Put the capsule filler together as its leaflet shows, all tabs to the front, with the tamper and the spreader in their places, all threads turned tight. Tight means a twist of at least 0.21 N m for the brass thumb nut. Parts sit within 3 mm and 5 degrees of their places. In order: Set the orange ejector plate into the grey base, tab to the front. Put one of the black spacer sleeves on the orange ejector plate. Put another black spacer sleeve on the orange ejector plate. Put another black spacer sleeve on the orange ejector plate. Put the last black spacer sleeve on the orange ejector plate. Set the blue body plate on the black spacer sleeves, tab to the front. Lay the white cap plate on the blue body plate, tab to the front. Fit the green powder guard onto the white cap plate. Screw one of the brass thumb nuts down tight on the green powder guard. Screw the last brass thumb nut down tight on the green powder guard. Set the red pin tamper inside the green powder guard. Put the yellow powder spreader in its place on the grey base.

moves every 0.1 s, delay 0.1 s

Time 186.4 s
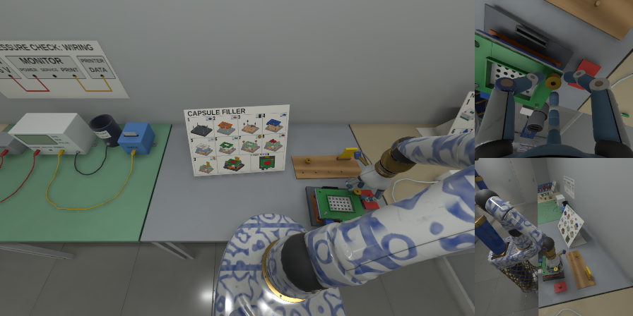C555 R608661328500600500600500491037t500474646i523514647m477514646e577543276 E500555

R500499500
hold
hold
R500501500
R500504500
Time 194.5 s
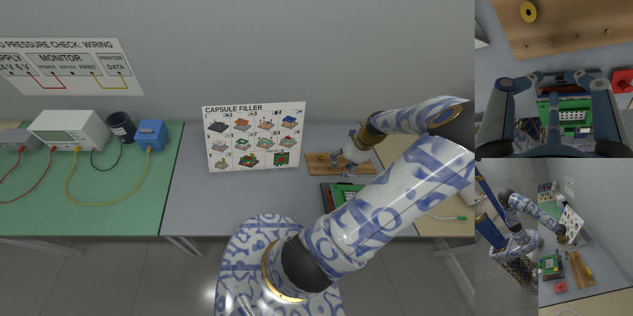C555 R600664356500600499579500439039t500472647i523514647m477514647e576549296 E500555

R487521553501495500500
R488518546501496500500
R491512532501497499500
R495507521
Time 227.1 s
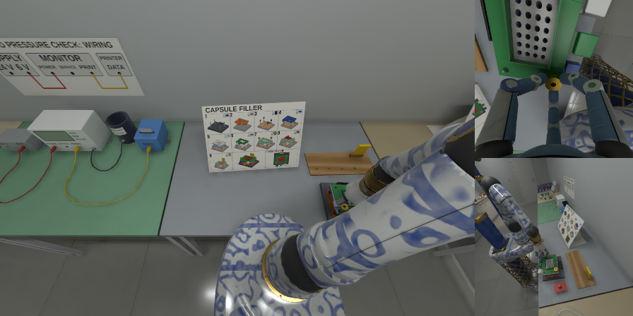C555 R590662312500600500462500408024t500479647i516510647m482509647e557534276 E500555

R499498499499455500500t500498500i502501500m499501500
R500499499499443500500t500495500i506503500m496503500e505501492
R500500500500440500500t500496500
R500500500500438500500t500498500
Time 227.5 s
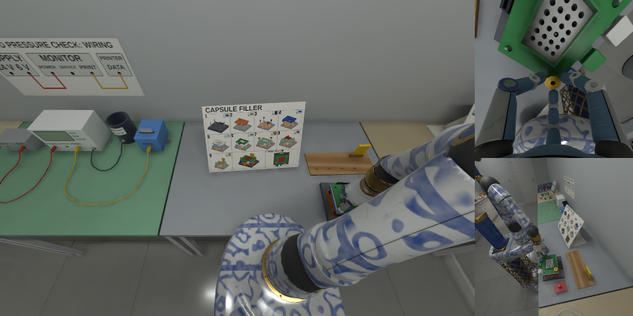C555 R590661312500600499515500401030t500476647i519511647m480511647e558534274 E500555

R500500500500439500500
R500500500500438500500e509502490
R500500500500439500500
R500500500500439500500i500500499
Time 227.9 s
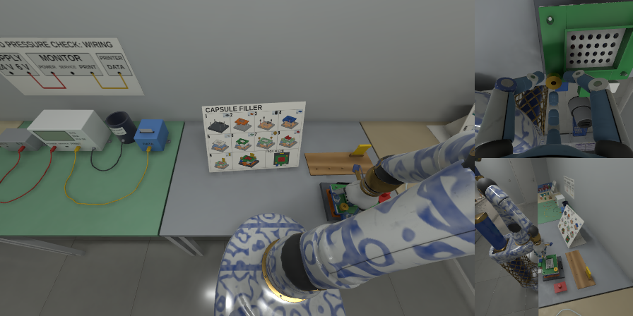C555 R590661312500600500587500450037t500474647i523513647m477513647e561535271 E500555

R500500501500439500500e512504487
R500500500500438500500
R500500500500439500500e514506484
R500500500500438500500
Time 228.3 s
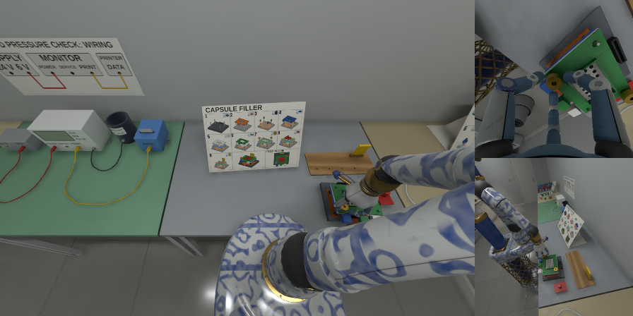C555 R590661312500600500594500535037t500474647i523513646m477513647e565536266 E500555

R500500500500439500500e517509482
R500500500499439500500
R500500500500439499500e520513480
R500500500500438500500
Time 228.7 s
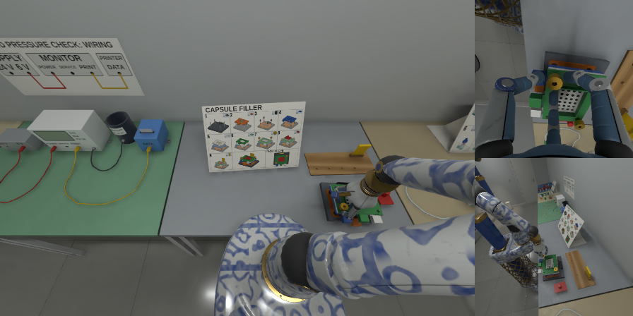C555 R590661312500600500533500594037t500474647i523513646m477513647e572540259 E500555

R500500499500439500500
R500500500500439500500e523519479
R500500501500439499500
R500500500500439499500e523524480
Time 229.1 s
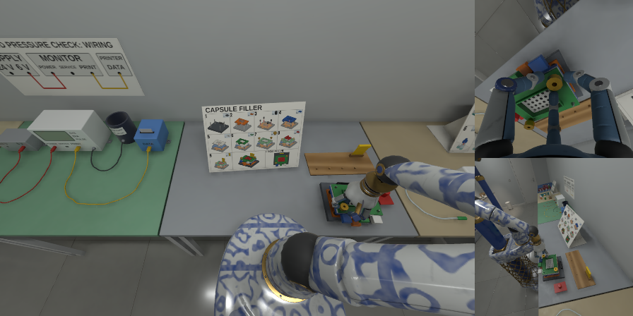C555 R590661312500600500447500585037t500474647i523513646m477513647e581547250 E500555

R499500500500439499500
R500500500499439500500
R500500500499438500500e519526486
R500500501500438500500
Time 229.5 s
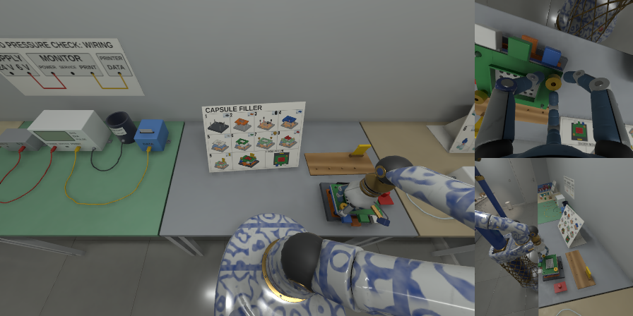C555 R590661312500600500401500514037t500474647i523513646m477513647e590556243 E500555

R499500500500439500500
R499501500500439499500e516525490
R499503500500439499500
R500502500500439500500
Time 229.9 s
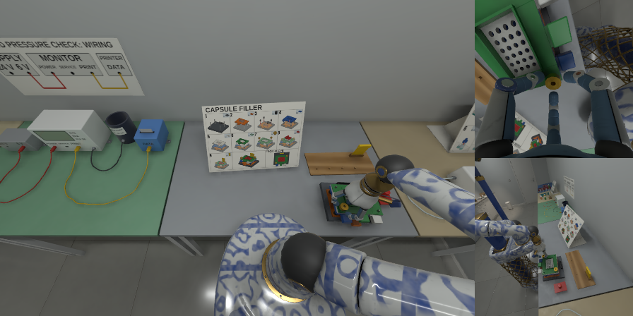C555 R590661312500600500427500432037t500474647i523513646m477513647e597567237 E500555

R500501500500443500500
R500500500500463500500e507515496
hold
hold
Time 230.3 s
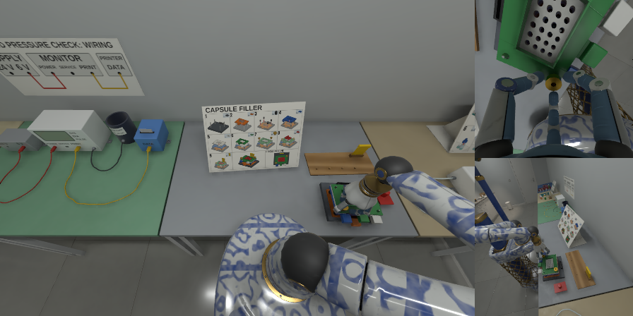C555 R590662312500600500493500400037t500474647i523513646m477513647e601576235 E500555

hold
Rt500506500i496498500m505498500
R500500500500500500500
Rt500506500i496498500m505497500
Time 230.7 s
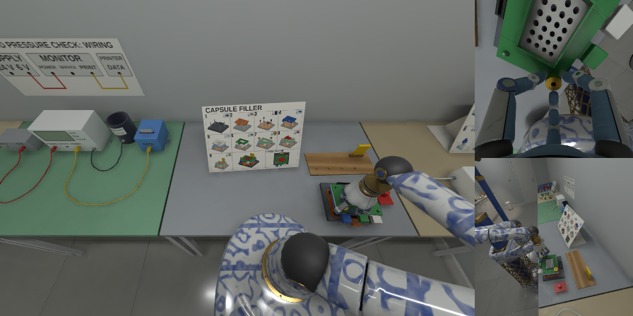C555 R590662312500600500495500400032t500477647i521512646m479512647e601576235 E500555

Rt500506500i496498500m505497500
Rt500501499i496498500m505497499
Rt500500499i496497500m505497499
Rt500506498i496497498m505497498
Rt500514495i488493493m513492493
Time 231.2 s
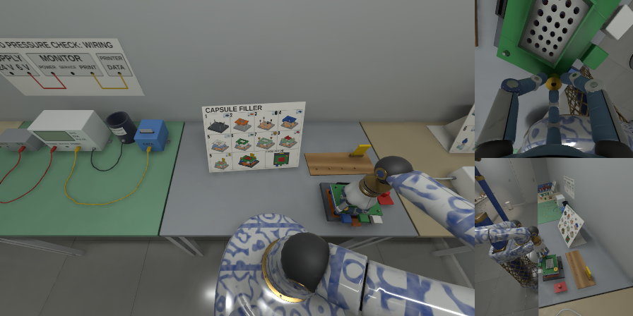C555 R590662312500600500495500400024t500479647i517510647m484509647e602576235 E500555

Rt500521491i480489488m521488487
Rt500521489i479487486m522487485
R500499500500512500500t500520490
R500499500500534500500
R500499499500551500500i480487487
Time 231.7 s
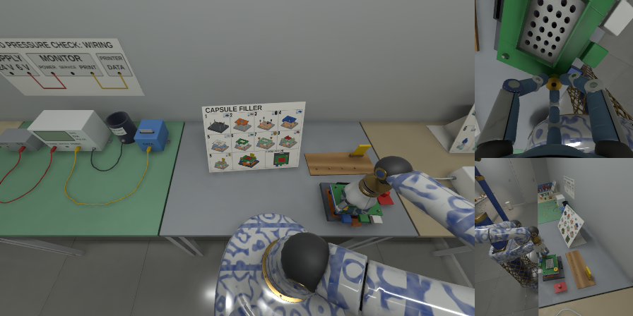C555 R590662312500600500483500401020t500482647i516510646m486510646e601576235 E500555

R500499499500557500500e489479506
R501499499500558500500
R501499499500558500500m520485486
R500499499500558501500
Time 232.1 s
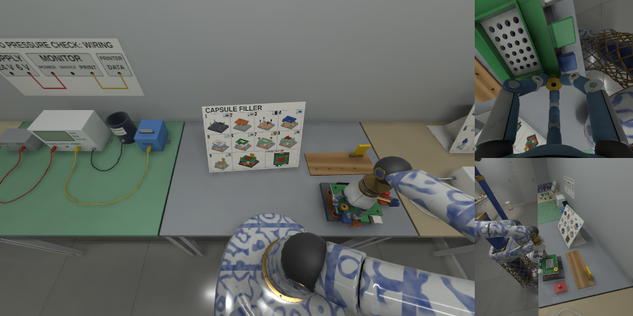C555 R590662312500600500417500444020t500482647i516510646m485509646e597567238 E500555

R500498499500558501500e485478510
R500498499500558501500
R500498498499558500500
R500498498499558500500e481477515
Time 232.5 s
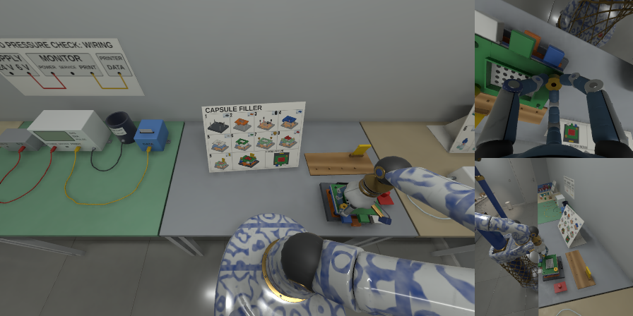C555 R590662312500600500403500524020t500482647i516510646m485509646e591557242 E500555

R500498499500558500500
R500498499501558501500
R500498499500558501500i481485487
R499498499500557501500e480482518
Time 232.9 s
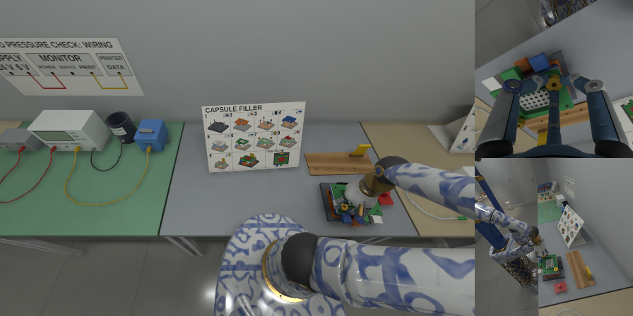C555 R590662312500600500452500588020t500482647i515511646m485509646e583548250 E500555

R499498499500558500500
R499498499500558500500e480485518
R499498499500557500500
R499498499500558501500
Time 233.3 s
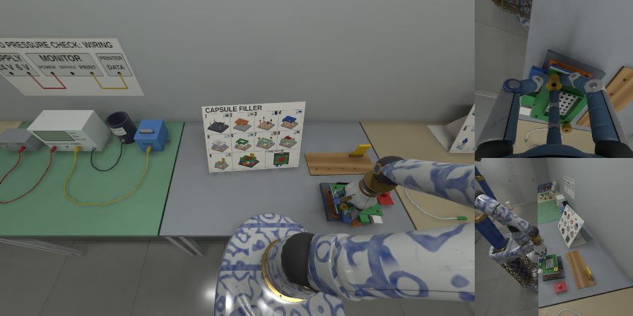C555 R590662312500600500532500595020t500482647i516510646m485510646e575541258 E500555

R499498499500558501500e483491515
R499498499501558500500m520483486
R499498499500558500500
R499498500500557500500e487494512
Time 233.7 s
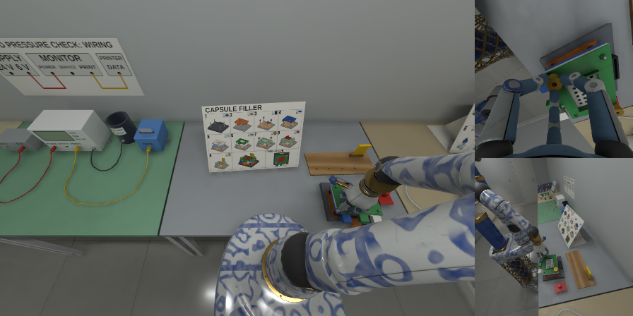C555 R590662312500600500592500540020t500482647i516510646m485510646e568537265 E500555

R500498500500557500500
R500498500501558500500
R500498500500558500500
R500498500500558500500e491497508
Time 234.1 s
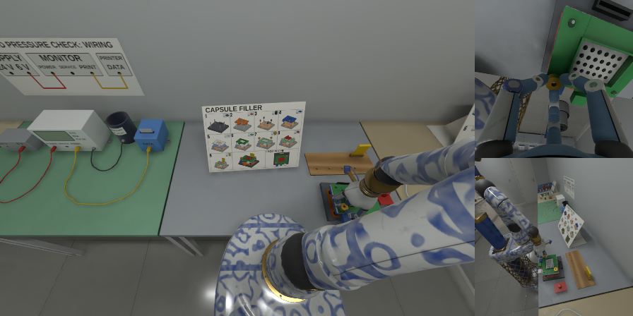C555 R590662312500600500591500459020t500482647i516510646m485509646e563535270 E500555

R500498500500557500500
R500498500500558500500
R500498500500557500500
R501497500500557499500e493498505
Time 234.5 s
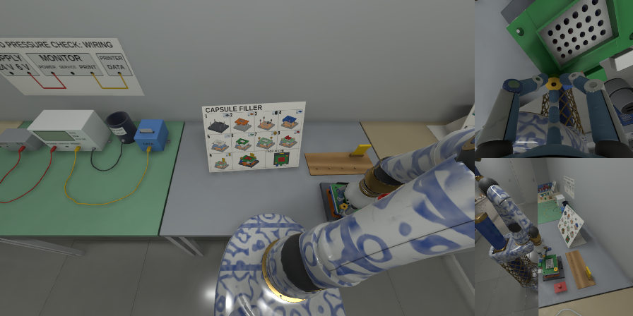C555 R590662312499600500532500405020t500482647i516510646m485509646e560535274 E500555

R501497500500558499500
R501498500500545500500
R501498500500524500500
R501497499
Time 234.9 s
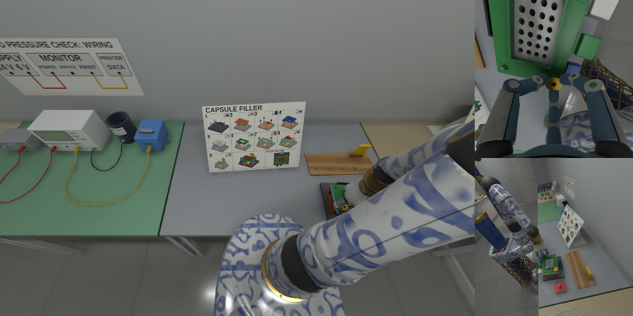C555 R590662312500600500463500407020t500481647i516510646m485509646e558534276 E500555

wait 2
Rt500510496i490492495m511491494
Rt500501500i499500500m501500500
R501497499500497500500t500499500i501500500m499500500
R501497500500492500500t500499499i501501499m499501499
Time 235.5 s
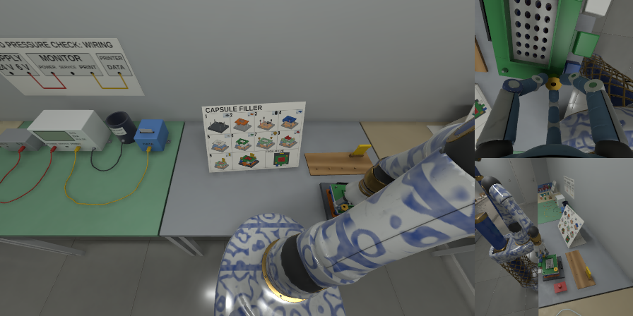C555 R590662312500600500461500408022t500480648i516510646m484509647e558534276 E500555

R500498500500475500500t500499499i502501499m499501499
R500498500499458500500t500498499i503501500m499501499
R500499499499447500500t500494500i506503501m495503500
R500500500500443500500i505502501m495503500e506501491
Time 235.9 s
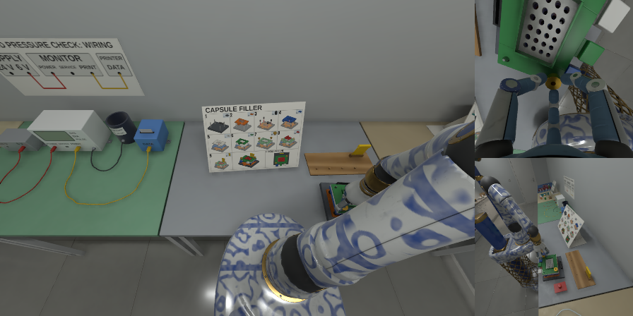C555 R590661312500600500492500400027t500478647i518511646m482510647e557534275 E500555

R499500500500442500500t500497500
R500500500500442500500
R500500500500442500500e508502491
R500500500500443500500
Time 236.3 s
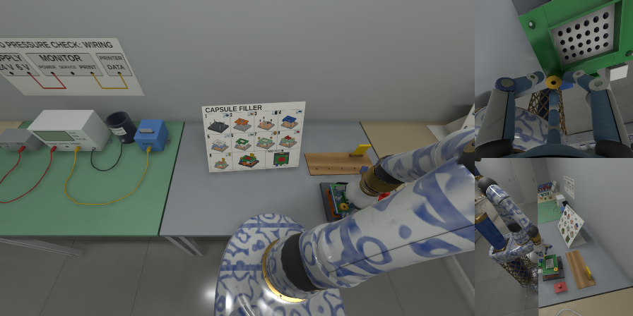C555 R590661312500600500568500426037t500473647i523513647m477513647e560534273 E500555

R500500499500443500500
R500500500500442500500e510503489
R500499500500443500500
R500500500500442500500e513505487
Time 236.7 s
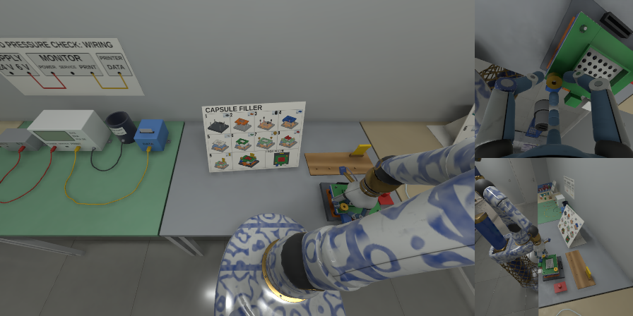C555 R590661312500600500600500500037t500473647i523513647m477513647e563535268 E500555

R500501500500442500500
R500502500500443500500e517508485
R500501501500443499500
R500501500500446499500e517510484
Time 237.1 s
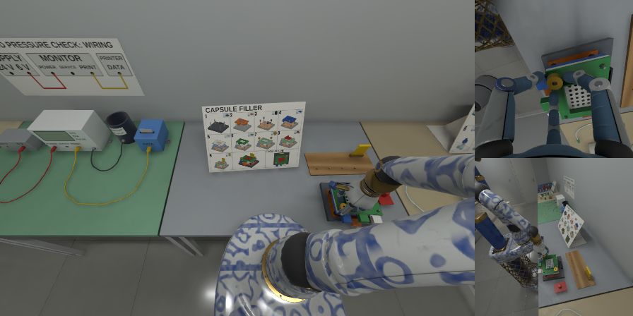C555 R590662312500600500567500574037t500473647i523513647m477513647e569538263 E500555

R500500500499465500500
hold
R500500501500498500500
hold
